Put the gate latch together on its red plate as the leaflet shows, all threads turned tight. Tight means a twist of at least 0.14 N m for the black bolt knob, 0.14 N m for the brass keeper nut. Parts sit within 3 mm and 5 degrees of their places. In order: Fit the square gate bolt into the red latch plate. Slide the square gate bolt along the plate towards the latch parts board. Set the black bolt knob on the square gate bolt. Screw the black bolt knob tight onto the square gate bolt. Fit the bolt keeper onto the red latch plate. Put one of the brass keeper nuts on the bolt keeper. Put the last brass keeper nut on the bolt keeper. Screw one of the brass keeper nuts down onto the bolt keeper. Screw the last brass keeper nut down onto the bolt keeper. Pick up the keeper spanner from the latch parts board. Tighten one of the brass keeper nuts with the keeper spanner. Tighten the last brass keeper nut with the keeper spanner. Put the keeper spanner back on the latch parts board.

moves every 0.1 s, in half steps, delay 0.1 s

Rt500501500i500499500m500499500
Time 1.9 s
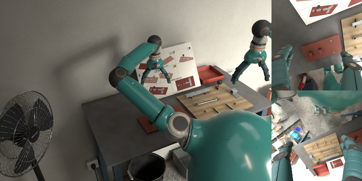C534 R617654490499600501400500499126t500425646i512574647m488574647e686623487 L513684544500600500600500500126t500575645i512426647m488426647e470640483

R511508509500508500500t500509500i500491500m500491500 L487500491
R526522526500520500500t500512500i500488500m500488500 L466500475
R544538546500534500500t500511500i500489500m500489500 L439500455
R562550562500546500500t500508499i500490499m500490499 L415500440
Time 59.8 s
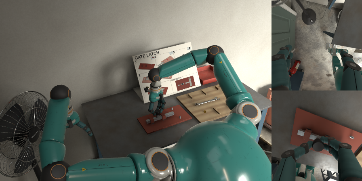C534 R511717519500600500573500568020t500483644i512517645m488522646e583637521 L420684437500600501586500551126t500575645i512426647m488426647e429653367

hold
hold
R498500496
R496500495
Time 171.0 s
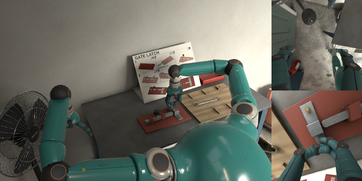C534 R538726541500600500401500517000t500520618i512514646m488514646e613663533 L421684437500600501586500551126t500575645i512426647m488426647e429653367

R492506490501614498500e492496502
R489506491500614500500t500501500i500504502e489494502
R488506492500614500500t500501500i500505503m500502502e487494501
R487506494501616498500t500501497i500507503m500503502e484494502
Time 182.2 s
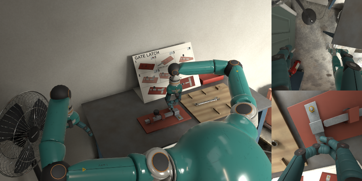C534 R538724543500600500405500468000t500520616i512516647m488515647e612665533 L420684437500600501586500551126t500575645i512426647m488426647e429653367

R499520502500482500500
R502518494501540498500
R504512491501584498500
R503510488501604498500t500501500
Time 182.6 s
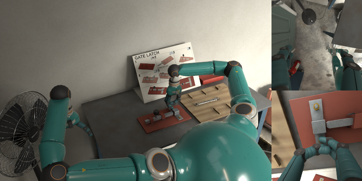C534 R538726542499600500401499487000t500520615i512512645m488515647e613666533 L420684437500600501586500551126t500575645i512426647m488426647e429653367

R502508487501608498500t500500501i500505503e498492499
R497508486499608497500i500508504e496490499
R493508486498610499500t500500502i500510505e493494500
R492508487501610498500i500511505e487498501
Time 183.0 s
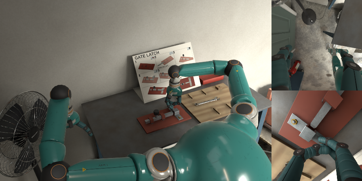C534 R537726540500600500421500562000t500520616i512513646m488515647e612664533 L421684437500600501586500551126t500575645i512426647m488426647e429653367

R488506492501608498500t500500502i500511504e487494501
R489506495500608500500t500500503e487496501
R488506497500608500500t500499504i500506501m500497500e487496501
R487504498498610499500t500500503i500501499m500495499e484496502
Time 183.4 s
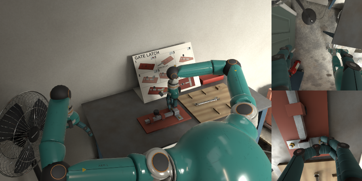C534 R535726539500600501478499598000t500521618i512519649m488516647e610663533 L421684437500600501586500551126t500575645i512426647m488426647e429653367

R486504500498610499500t500500499i500497496m500493498e483496501
R486504500500608500500i500493495m500492497e484496502
R486502503500602500500i500489495m500491497e484496502
R491492503500566500500i500488496m500491498e491494499
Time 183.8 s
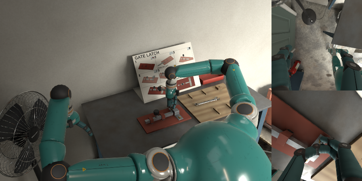C534 R533726539500600500561500579000t500520619i512516645m488515646e607662533 L421684437500600501586500551126t500575645i512426647m488426647e429653367

R494480501i500488498e499488497
R506470509t500501496i500489500
R517468518t500501495i500497502m500493498
R516484515i500502502m500501500
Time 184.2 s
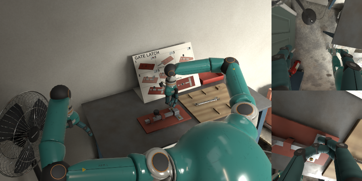C534 R534721541500600500569500572000t500518619i512510646m488510646e608660533 L420683437500600501586500551126t500575645i512426647m488426647e429653367

Rt500503495i500504500m500503500
R501500503m500504501
Ri500502500
R500498500t500489506i500516499m500516499
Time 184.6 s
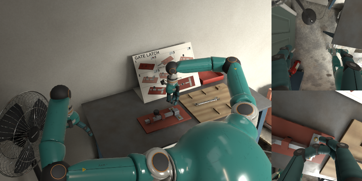C534 R535721543500600500569500572000t500520615i512514646m488514646e609659532 L420684437500600501586500551126t500575645i512426647m488426647e429653367

R504486501500490500500t500462514i500518484m500518484
R512474503500474500500t500460514
R527480506500446500500i500508487m500508487
R539494509500420500500i500497495m500497495
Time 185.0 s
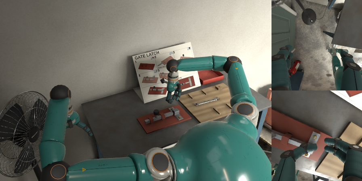C534 R538717543500600500553500585029t500483629i512529632m488530632e612659532 L420684437500600501586500551126t500575645i512426647m488426647e429653367

R546500511498406499500i500494499m500493499
R546498511498402499500m500494500e542502491
R547500512500402500500i500495500m500495500e544496488
R547500512499400502500t500501499i500499499m500499499
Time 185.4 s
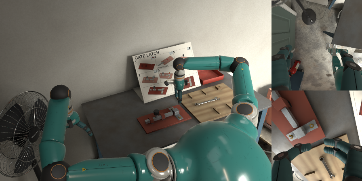C534 R548717546500600501484499599028t500479630i512524631m488523631e621659530 L420684437500600501586500551126t500575645i512426647m488426647e429653367

R548500510498400499500t500505498i500497498m500497498
R546500511498402499500t500499499i500498499m500498499
R546500511500402500500t500502498i500495498m500495498
R547500512500400500500t500498501i500500501m500500501
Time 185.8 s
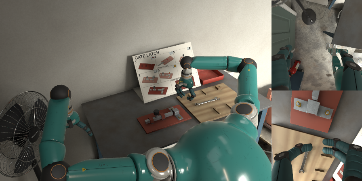C534 R558717548500600501422500562024t500480628i512521629m488521629e630661528 L420684437500600501586500551126t500575645i512426647m488426647e429653367

R548500510500400500500t500503499i500498499m500497499e538498482
R547500509497400501500t500498502i500501502m500501502e536494481
R546498511497400501500m500501501
R547500512500400500500
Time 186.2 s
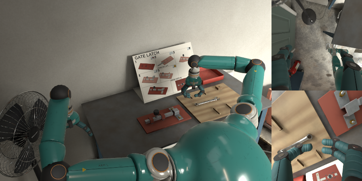C534 R568717551499600500400499492023t500480629i512520630m488520630e638661524 L421683437500600501586500551126t500575645i512426647m488426647e429653367

R547502512500400500500
R546500511499400502500
R546498511499400502500
R547500512500400500500
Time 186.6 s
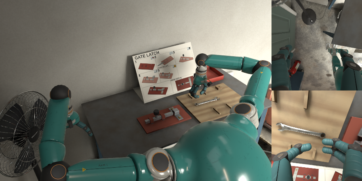C534 R577717553499600500425499434025t500479630i512521631m488521631e644661521 L421684437500600501586500551126t500575645i512426647m488426647e429653367

R547500512500400500500
R546500511498402499500
R546500511497404501500
R544502510499408502500
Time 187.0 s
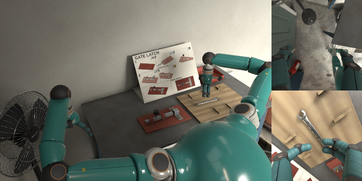C534 R588717556499600499498499400025t500479630i512521631m488521631e651661515 L421684437500600501586500551126t500575645i512426647m488426647e429653367

R533512508500428500500
R521522504500454500500
R509518501500478500500
R502506501500492500500
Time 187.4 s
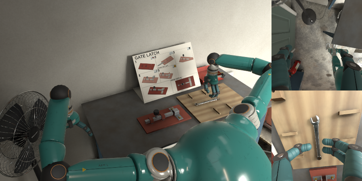C534 R593720557499600499535499406025t500479630i512521631m488521631e654661513 L421684437500600501586500551126t500575645i512426647m488426647e429653367

R500500500
hold
R500504500
R499522497
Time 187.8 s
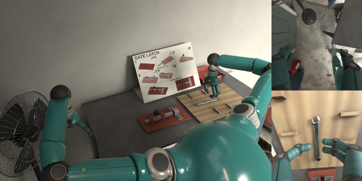C534 R593720557499600499535499407025t500479630i512521631m488521631e654661513 L421684437500600501586500551126t500575645i512426647m488426647e429653367

R499542497500498500500e500500500
R499548497
R499542497500498500500
R501534498
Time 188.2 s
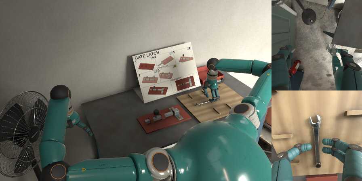C534 R593730557499600499537499407025t500479630i512521631m488521631e654662514 L421684437500600501586500551126t500575645i512426647m488426647e429653367

R500522500
R500510500
hold
hold
Rt500504500i500496500m500496500
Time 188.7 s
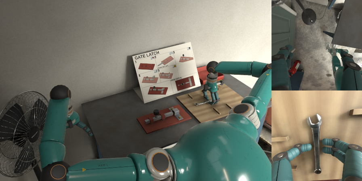C534 R593732557499600499537499407025t500479629i512521630m488521630e653662514 L421684437500600501586500551126t500575645i512426647m488426647e429653367

Rt500505500i500495500m500495500
hold
R500502500t500503501i500495500m500495500
Rt500502501i500496500m500495500
Rt500502501i500495501
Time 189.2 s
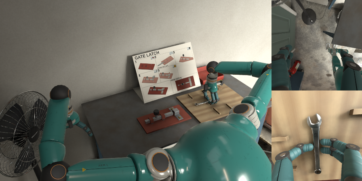C534 R593732557499600499537499407014t500484629i512515630m488515630e653662514 L421684437500600501586500551126t500575645i512426647m488426647e429653367

Rt500502500i500495500m500495500
Rt500500501i500495500m500495500
Rt500499500i500499500m500500501
Rt500502499i500498499m500499499
hold
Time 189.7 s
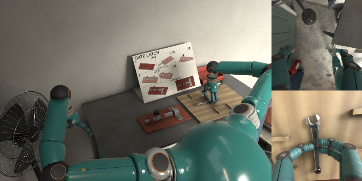C534 R593732557499600499537499407010t500484629i512511631m488511631e653662514 L421684437500600501586500551126t500575645i512426647m488426647e429653367

Rt500504499i500498499m500498499
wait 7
R502500501
R502498501
R500492500
R500486500
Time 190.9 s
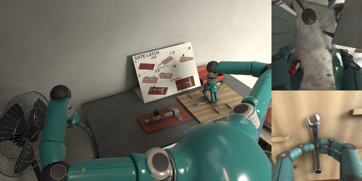C534 R593732557499600499537499407009t500485629i512511631m488511631e653662514 L421684437500600501586500551126t500575645i512426647m488426647e429653367

R500478500t500503499i500497499m500497499
R500472500t500504498i500496499m500496498
R500464500
R500460500t500505497i500495498m500495497
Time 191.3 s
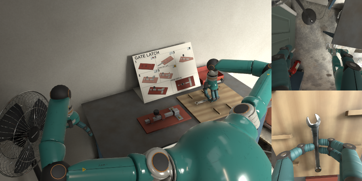C534 R593727557499600499537499407008t500486629i512511631m488511631e654661513 L421684437500600501586500551126t500575645i512426647m488426647e429653367

R500472500t500506497
R500490500i500494497m500494497
hold
Rt500507496
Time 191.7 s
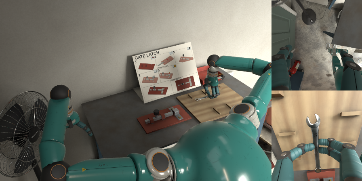C534 R593722557499600499537499407008t500486630i512511631m488511631e654660513 L421684437500600501586500551126t500575645i512426647m488426647e429653367

R496500499500502500500
R480498501500516500500t500508495i500493496m500493496
R461496505499534502500
R438496510496554502500t500509495i500492496m500492496
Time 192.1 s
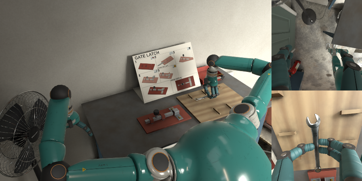C534 R590722557499600499529499404008t500486629i512511631m488511631e651661515 L421683437500600501586500551126t500575645i512426647m488426647e429653367

R425496513496570502500e450506539
R422494513498578503500t500510494i500491495m500491495
R425492513497582505500
R431494510498584506500
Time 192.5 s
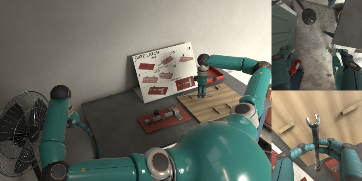C534 R575720559495600497477496403007t500486630i512511631m488510631e640663523 L420684437500600501586500551126t500575645i512426647m488426647e429653367

R437494509499584504500
R442492505501584506500
R447492501500584507500e477492509
R452494497502584508500
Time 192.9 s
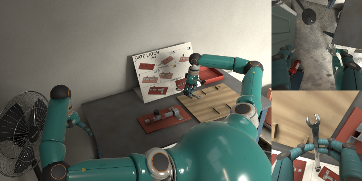C534 R562719560491600500430493429007t500486630i512511631m488510631e635664526 L421684437500600501586500551126t500575645i512426647m488426647e429653367

R454496496503584507500
R457500496504582505500
R456502497504582505500
R457504500504582505500
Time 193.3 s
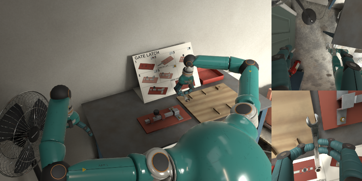C534 R551718560488599509401489490007t500486630i512511631m488510631e628663529 L421684437500600501586500551126t500575645i512426647m488426647e429653367

R457506500505576503500e452494514
R464508500505562503500
R474508500503546502500
R486518500502526501500
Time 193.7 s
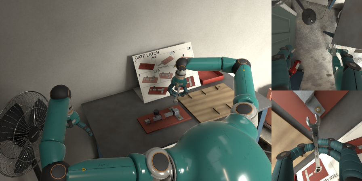C534 R543719560491598517407486535007t500486630i512511631m488510631e621662531 L420683437500600501586500551126t500575645i512426647m488426647e429652367

R496528499
R501528498
R502520501
R500510500
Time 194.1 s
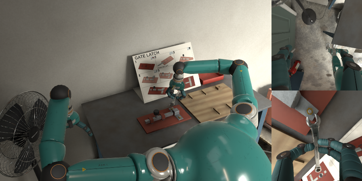C534 R542724560493598518412485545007t500486630i512511631m488510631e619664532 L421684437500600501586500551126t500575645i512426647m488426647e429653367

R500504500
hold
hold
R501504498502500501500
R501510496
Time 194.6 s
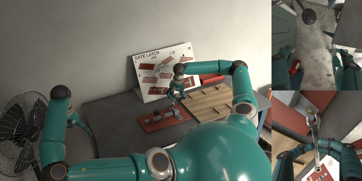C534 R542726560493598518412485545007t500486630i512511631m488510631e619665532 L421684437500600501586500551126t500575645i512426647m488426647e429653367

R502510494503500499500
R502508497
R499504497
R499502494
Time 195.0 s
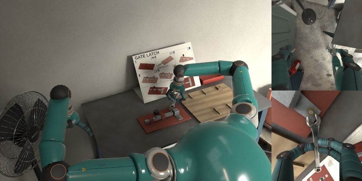C534 R542728559493598520412484545007t500486630i512511631m488510631e619666532 L421684437500600501586500551126t500575645i512426647m488426647e429653367

R497500493
R497500493
R497498493500500500500
R499498494
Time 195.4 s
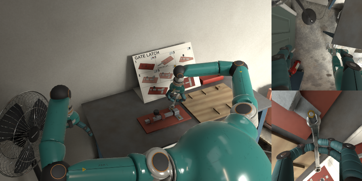C534 R541728558493598520412484545007t500486630i512511631m488510631e619666532 L420684437500600501586500551126t500575645i512426647m488426647e429653367

hold
hold
R500500500
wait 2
R499500494
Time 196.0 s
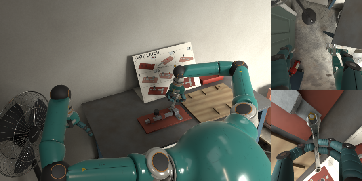C534 R541728557493598520412484545007t500486630i512511631m488510631e619665532 L421684437500600501586500551126t500575645i512426647m488426647e429653367

R498500492
R498498492
R500498493
R505500492500512500500
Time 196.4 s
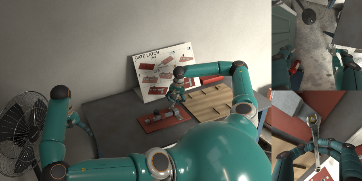C534 R541728556493598520412484545007t500486630i512511631m488510631e619665532 L421684437500600501586500551126t500575645i512426647m488426647e429653367

R513500492500526500500
R515500491500532500500
R515498488500532500500e500492500
R513498487501532498500e498492499
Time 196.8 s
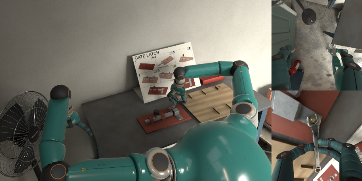C534 R544728554497598521424484563007t500486630i512511631m488510631e620665532 L420684437500600501586500551126t500575645i512426647m488426647e429652367

R513500487501532498500e497494501
R513500484500532500500e500496500
R513500484500534500500e500498500
R511500483500534500500e497498501
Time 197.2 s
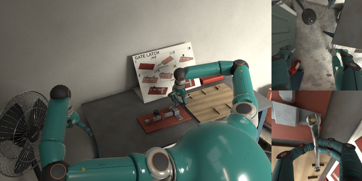C534 R546728552501598522440484578007t500486630i512511631m488510631e620664532 L420684437500600501586500551126t500575645i512426647m488426647e429652367

R509498482498532499500e494498501
R509498482498532499500e493498503
R508500481500532500500e494498501
R506500487500520500500m500490494e497498501
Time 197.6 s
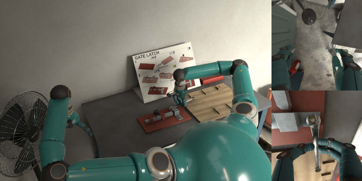C534 R548728548507598520464484592007t500486630i512511631m488511631e619663532 L420684437500600501586500551126t500575645i512426647m488426647e429652367

Re498500499
hold
hold
R501498503500492500500
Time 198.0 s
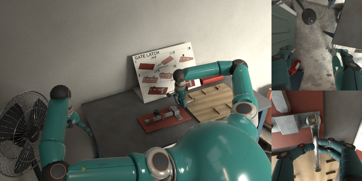C534 R549728548508598520466484593007t500486630i512511631m488511631e619663532 L420684437500600501586500551126t500575645i512426647m488426647e429652367

R499500509500484500500
R502500508498488499500
R504500505
R507498507500498500500
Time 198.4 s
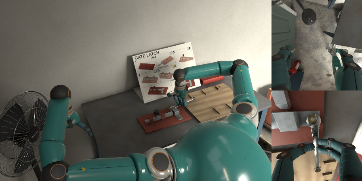C534 R549728549507598520460484590007t500486630i512511631m488511631e619664532 L421684437500600501586500551126t500575645i512426647m488426647e429652367

R511498509
R512496510
R511494509
R507484504
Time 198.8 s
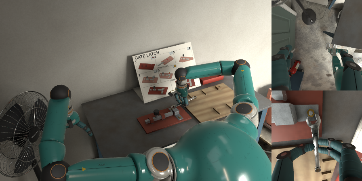C534 R551728551507598520459484590007t500486630i512511631m488511631e621663531 L421684437500600501586500551126t500575645i512426647m488426647e429652367

R503472502
R502464501
R502464497
R507472478500504500500
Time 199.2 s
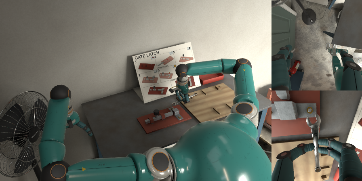C534 R552721551507598520459484590007t500486630i512511631m488511631e622661530 L421684437500600501586500551126t500575645i512426647m488426647e429652367

R516482453500508500500
R528492428500512500500e526482486
R535498410500514500500
R531504417500514500500
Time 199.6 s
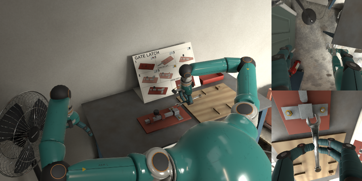C534 R558719537508598520467484593007t500486630i512511631m488511631e628658528 L421684437500600501586500551126t500575645i512426647m488426647e429653367

R523508439498510499500
R512522467498506499500
R504530491
R500530500
